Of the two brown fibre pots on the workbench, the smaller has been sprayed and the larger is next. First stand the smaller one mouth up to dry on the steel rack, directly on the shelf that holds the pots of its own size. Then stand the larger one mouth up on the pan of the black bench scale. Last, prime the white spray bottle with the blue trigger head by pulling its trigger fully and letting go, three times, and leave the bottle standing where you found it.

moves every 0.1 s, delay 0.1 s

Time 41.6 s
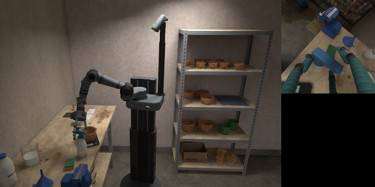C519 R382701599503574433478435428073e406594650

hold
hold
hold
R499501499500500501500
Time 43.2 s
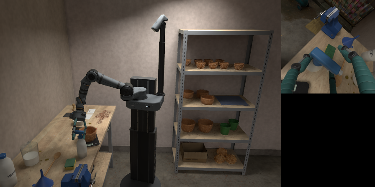C519 R381700599503574433481434427083e406593649

R504504501501502498500
R502503500501501499500
hold
hold
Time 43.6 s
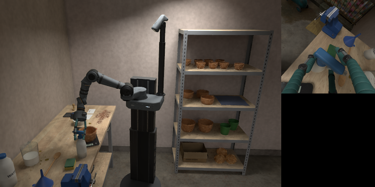C519 R382701599503574433477436427063e406594649

hold
hold
hold
hold
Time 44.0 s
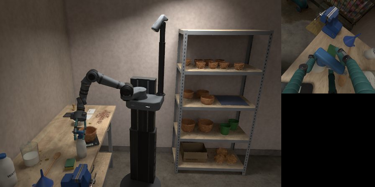C519 R382701599503574433477436427063e406594649

hold
hold
hold
hold
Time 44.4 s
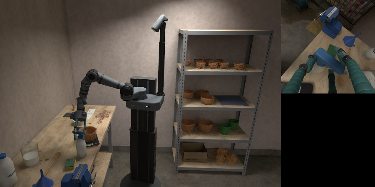C519 R382701599503574433477436427063e406594649

hold
hold
R497501499500499502540
R495500498500497504540
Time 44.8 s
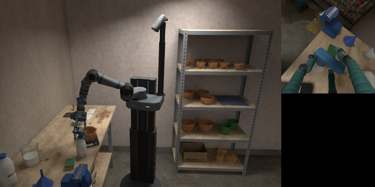C519 R382701599503574433477435427063e406594649

R494500498500496504538
R496500498500496503500
R498498498500497503500
R499492498499497502500
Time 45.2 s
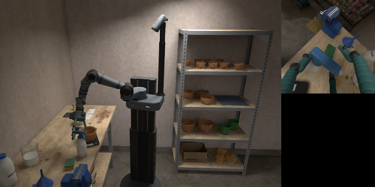C519 R380701598503574433485434426092e406594649

R500486504500498501500
R500481512500499501509
R500473521
R499465528499499500516
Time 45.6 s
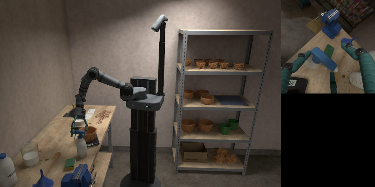C519 R380694601503574433488434426111e407590651

R498460532
R499461532500500500512
R499469525
R500478516
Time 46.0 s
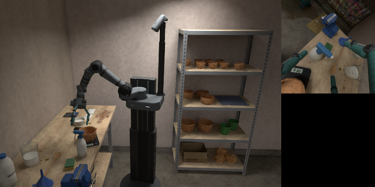C519 R379680613502574433488434426128e413578659

R500489508
hold
hold
hold
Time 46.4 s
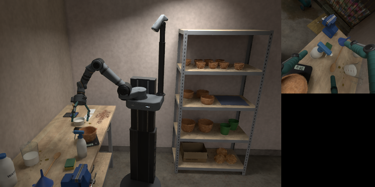C519 R379674617502574433488434426128e415574662

hold
hold
hold
hold
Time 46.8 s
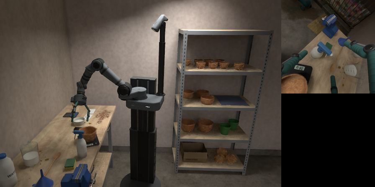C519 R379674617502574433488434426128e415574662

hold
hold
hold
hold
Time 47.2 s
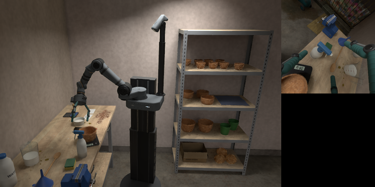C519 R379674617502574433488434426128e415574662

done
